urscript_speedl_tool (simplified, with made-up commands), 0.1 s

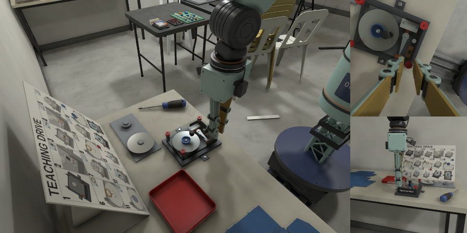R 126 505 479, 0 100 0, 70 0 72, 23. Base. Camera 1360, -2 68 73, 100 3 0

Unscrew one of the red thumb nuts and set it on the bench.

speedl(in_tool([0.000, 0.000, 0.000, 0.00, 0.00, 1.52]), a=5)
rq_move(222)
set_base([0.000, 0.000, 0.00])
